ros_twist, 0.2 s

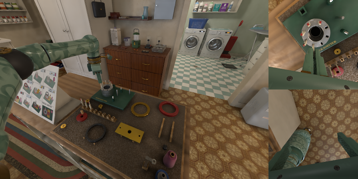R 402 -363 233, -1 0 -100, 0 -100 0, 110. L 594 446 135, 1 -1 -100, -72 -69 0, 4. Base. Camera 197 36 469, 73 33 -60, 41 -91 0

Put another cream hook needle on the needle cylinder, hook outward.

right_twist: {linear: {x: 0.000, y: 0.000, z: 0.000}, angular: {x: 0.00, y: 0.00, z: 0.00}}
right_gripper: {position: 0.110}
left_twist: {linear: {x: 0.002, y: 0.001, z: -0.073}, angular: {x: 0.00, y: 0.00, z: 0.00}}
left_gripper: {position: 0.000}
cmd_vel: {linear: {x: 0.000, y: 0.000}, angular: {z: 0.00}}
